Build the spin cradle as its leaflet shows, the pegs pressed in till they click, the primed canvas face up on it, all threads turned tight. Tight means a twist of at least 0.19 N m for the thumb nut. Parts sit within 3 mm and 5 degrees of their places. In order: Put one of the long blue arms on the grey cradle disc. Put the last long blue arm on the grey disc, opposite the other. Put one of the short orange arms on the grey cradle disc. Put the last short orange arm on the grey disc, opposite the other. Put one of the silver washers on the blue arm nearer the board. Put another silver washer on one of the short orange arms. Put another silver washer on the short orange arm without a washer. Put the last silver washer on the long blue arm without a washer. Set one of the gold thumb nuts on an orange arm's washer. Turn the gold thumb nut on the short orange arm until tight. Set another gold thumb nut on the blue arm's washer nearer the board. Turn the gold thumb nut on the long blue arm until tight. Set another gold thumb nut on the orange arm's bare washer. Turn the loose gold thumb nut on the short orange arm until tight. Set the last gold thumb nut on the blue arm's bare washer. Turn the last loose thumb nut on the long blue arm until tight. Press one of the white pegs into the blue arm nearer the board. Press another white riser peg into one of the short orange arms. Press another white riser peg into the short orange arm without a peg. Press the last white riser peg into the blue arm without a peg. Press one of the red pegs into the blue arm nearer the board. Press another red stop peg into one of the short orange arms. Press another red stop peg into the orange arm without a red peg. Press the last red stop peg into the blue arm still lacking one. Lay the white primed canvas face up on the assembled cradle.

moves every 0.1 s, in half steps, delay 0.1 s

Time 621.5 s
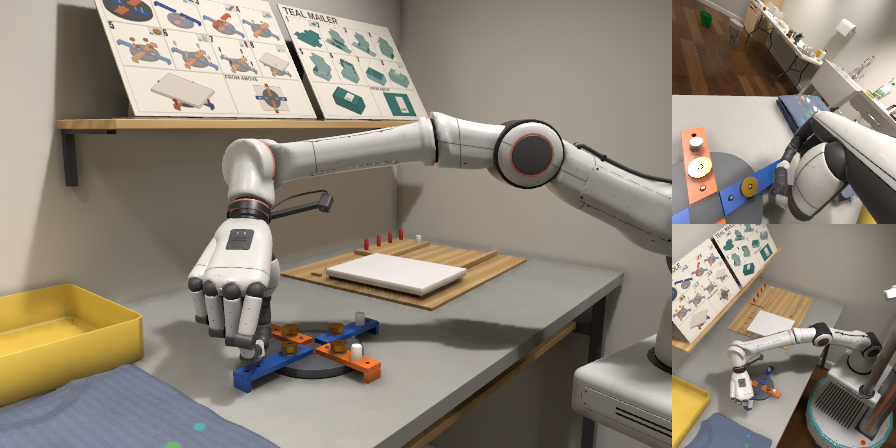C510 R472579431500600500491500400001t528550655i526580655m509564589r485561580l469559573e573509461

R502506499t501525485
R504506498
R504506500
R503504501
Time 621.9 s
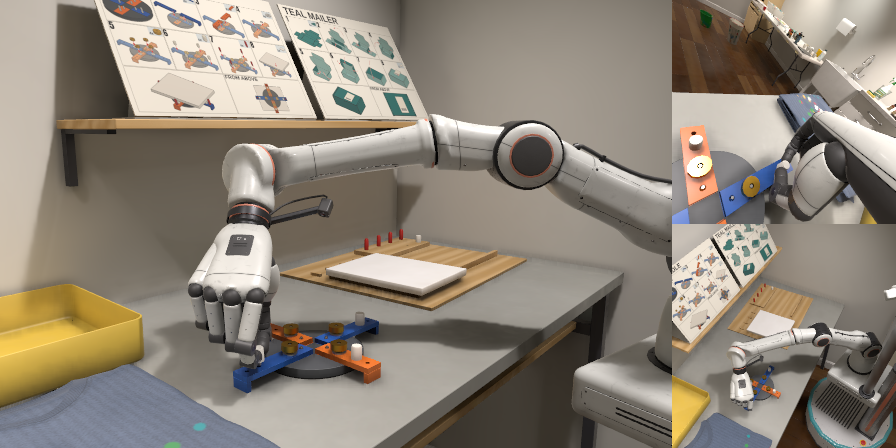C510 R472580430500600500491500400001t528550655i526580655m509564589r485561580l469559573e573509461

R503506501
R502508499
R502498499
Ri504479488
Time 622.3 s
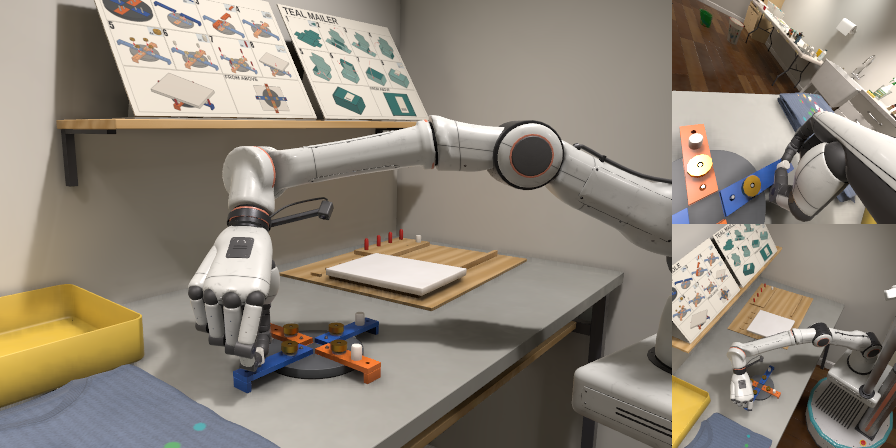C510 R472581430500600500491500400001t527550655i526580655m509564589r485561580l469559573e573510461

hold
hold
hold
hold
